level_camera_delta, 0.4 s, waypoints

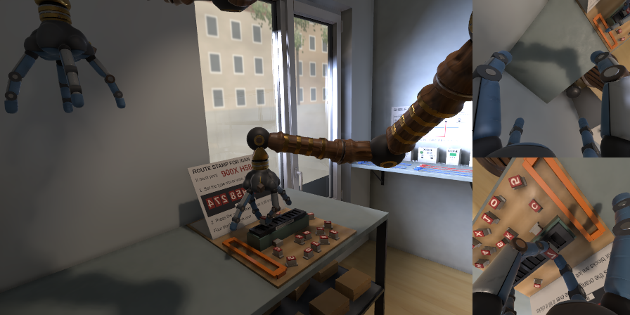R 71 376 833, 1 100 0, -62 1 78, 24, tips 0 -22 179, 139 0 163, 0 21 179, -139 0 162. L -394 -51 607, 0 100 0, 78 0 62, 195, tips 0 110 179, 110 0 179, 0 -110 179, -110 0 179. Base. Camera 483, -1 18 98, 100 8 0

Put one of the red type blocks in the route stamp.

R498506497499501501497t500501499i500500500m500498499r500500500 L501500500500500500500 B500500500
